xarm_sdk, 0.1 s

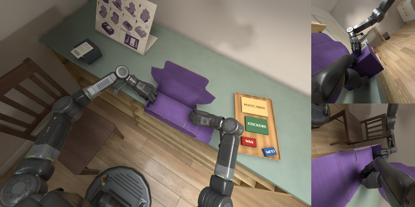R 680 -136 834, 50 27 -82, -50 87 -1, 0, tips 15 40 125, 21 54 126, 4 54 125, -13 54 122, -28 52 109. L 626 122 825, 5 -45 -89, -5 89 -45, 10, tips 15 -34 125, 21 -62 125, 8 -56 122, -14 -56 120, -29 -71 109. Base. Camera 319 -62 1602, 37 18 -91, 54 -84 5
right.set_servo_cartesian([680.0, -136.5, 833.8, -179.0, 34.4, -149.6])
right.set_gripper_position(0)
right.move_thumb(14.5, 39.8, 125.1)
right.move_index(21.2, 53.6, 126.0)
right.move_middle(3.8, 54.4, 125.4)
right.move_ring(-12.8, 53.6, 121.6)
right.move_little(-27.9, 52.2, 109.4)
left.set_servo_cartesian([625.7, 122.1, 824.5, -153.0, 1.1, -176.3])
left.set_gripper_position(87)
left.move_thumb(15.2, -34.1, 124.6)
left.move_index(21.5, -62.0, 124.6)
left.move_middle(8.3, -55.9, 121.6)
left.move_ring(-14.4, -56.5, 119.8)
left.move_little(-28.6, -70.7, 109.4)
base.move(0.0, 0.0, 0.0)

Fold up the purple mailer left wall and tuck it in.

right.set_servo_cartesian([681.9, -136.9, 831.7, -179.2, 34.3, -149.8])
right.move_thumb(17.5, 49.0, 122.3)
right.move_index(20.6, 48.7, 123.9)
right.move_middle(3.9, 53.0, 124.8)
right.move_ring(-12.5, 52.0, 120.8)
right.move_little(-27.1, 50.4, 108.7)
left.set_servo_cartesian([625.6, 123.1, 820.5, -152.4, 0.2, -176.9])
left.move_thumb(15.3, -33.1, 124.6)
left.move_index(21.5, -62.9, 124.6)
left.move_ring(-14.3, -56.5, 119.9)
left.move_little(-28.6, -71.7, 109.4)
base.move(0.0, -0.1, 0.0)
